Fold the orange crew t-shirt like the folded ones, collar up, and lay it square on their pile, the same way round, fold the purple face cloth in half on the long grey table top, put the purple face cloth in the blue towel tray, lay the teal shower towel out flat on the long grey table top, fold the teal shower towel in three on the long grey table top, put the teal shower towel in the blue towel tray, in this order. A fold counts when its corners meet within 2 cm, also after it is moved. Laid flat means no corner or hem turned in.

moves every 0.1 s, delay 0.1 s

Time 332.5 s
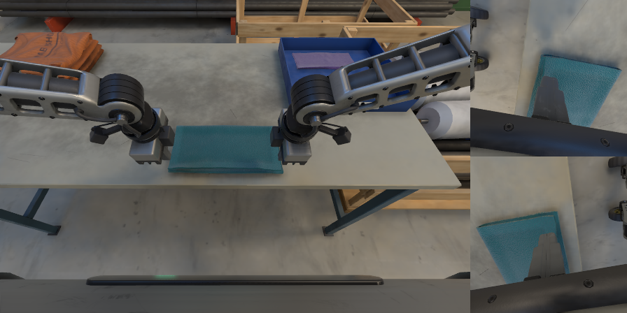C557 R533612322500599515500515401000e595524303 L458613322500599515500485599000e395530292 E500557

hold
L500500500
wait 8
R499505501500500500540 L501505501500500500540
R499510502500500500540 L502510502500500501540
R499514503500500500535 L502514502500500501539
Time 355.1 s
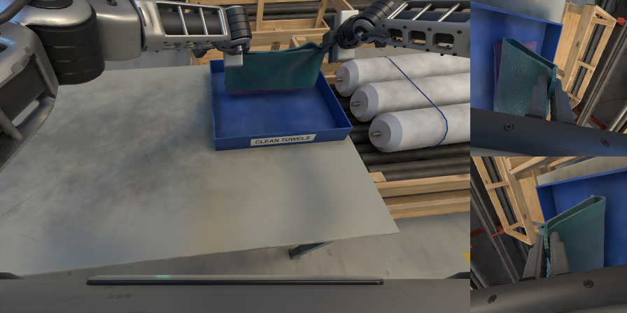C557 R570589408493566575507575434007e597531302 L498589401493566575494425566007e451533313 E500557

hold
hold
hold
hold
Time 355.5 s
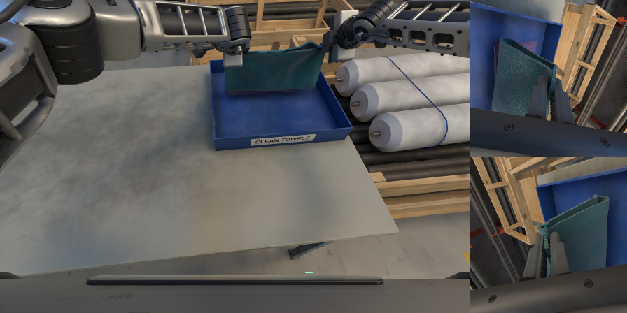C557 R570589408493566575507575434007e597531302 L498589401493566575494425566007e451533313 E500557

hold
hold
hold
hold
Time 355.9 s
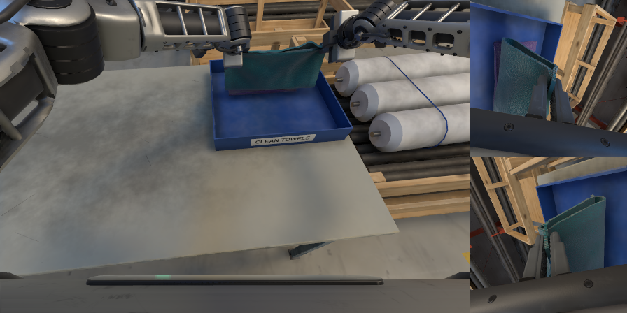C557 R570589408493566575507575434007e597531302 L498589401493566575494425566007e451533313 E500557

hold
hold
hold
hold
hold
